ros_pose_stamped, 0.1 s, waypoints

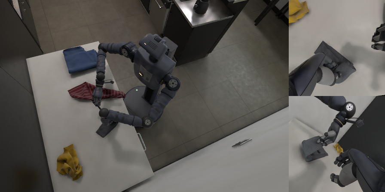R 486 -157 874, 40 31 -86, 69 52 51, 30, tips 15 24 124, 21 69 125, 4 69 125, -13 70 122, -28 72 109. L 510 -4 870, -63 7 -77, -76 9 64, 2, tips 17 -43 122, 17 -61 126, 5 -58 124, -12 -53 122, -27 -55 109. Base. Camera 740 382 2252, -38 -20 -90, -67 74 11
right_pose: {position: {x: 0.4863, y: -0.1571, z: 0.8742}, orientation: {x: 0.429, y: 0.865, z: 0.235, w: 0.116}}
right_gripper: {position: 0.0298}
right_thumb: {thumb_x: 0.0151, thumb_y: 0.0244, thumb_z: 0.1241}
right_index: {index_x: 0.0208, index_y: 0.0689, index_z: 0.1252}
right_middle: {middle_x: 0.0041, middle_y: 0.0694, middle_z: 0.1248}
right_ring: {ring_x: -0.0125, ring_y: 0.0704, ring_z: 0.1219}
right_little: {little_x: -0.0280, little_y: 0.0722, little_z: 0.1093}
left_pose: {position: {x: 0.5104, y: -0.0037, z: 0.8696}, orientation: {x: 0.624, y: -0.704, z: -0.253, w: 0.226}}
left_gripper: {position: 0.0017}
left_thumb: {thumb_x: 0.0170, thumb_y: -0.0430, thumb_z: 0.1222}
left_index: {index_x: 0.0175, index_y: -0.0615, index_z: 0.1257}
left_middle: {middle_x: 0.0047, middle_y: -0.0579, middle_z: 0.1243}
left_ring: {ring_x: -0.0123, ring_y: -0.0530, ring_z: 0.1217}
left_little: {little_x: -0.0273, little_y: -0.0548, little_z: 0.1094}
base: {forward: 0.0000, left: 0.0000, turn_left: 0.000}

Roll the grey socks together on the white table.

right_pose: {position: {x: 0.4862, y: -0.1573, z: 0.8743}, orientation: {x: 0.429, y: 0.865, z: 0.235, w: 0.116}}
right_gripper: {position: 0.0292}
right_thumb: {thumb_x: 0.0152, thumb_y: 0.0246, thumb_z: 0.1242}
right_index: {index_x: 0.0208, index_y: 0.0699, index_z: 0.1252}
right_middle: {middle_x: 0.0041, middle_y: 0.0693, middle_z: 0.1248}
right_ring: {ring_x: -0.0125, ring_y: 0.0703, ring_z: 0.1219}
right_little: {little_x: -0.0279, little_y: 0.0720, little_z: 0.1093}
left_pose: {position: {x: 0.5019, y: -0.0032, z: 0.8804}, orientation: {x: 0.626, y: -0.701, z: -0.254, w: 0.229}}
left_gripper: {position: 0.0000}
left_thumb: {thumb_x: 0.0211, thumb_y: -0.0776, thumb_z: 0.1010}
left_index: {index_x: 0.0200, index_y: -0.0353, index_z: 0.1146}
left_middle: {middle_x: 0.0041, middle_y: -0.0476, middle_z: 0.1193}
left_ring: {ring_x: -0.0122, ring_y: -0.0534, ring_z: 0.1216}
left_little: {little_x: -0.0274, little_y: -0.0556, little_z: 0.1094}
base: {forward: 0.0001, left: 0.0000, turn_left: -0.001}
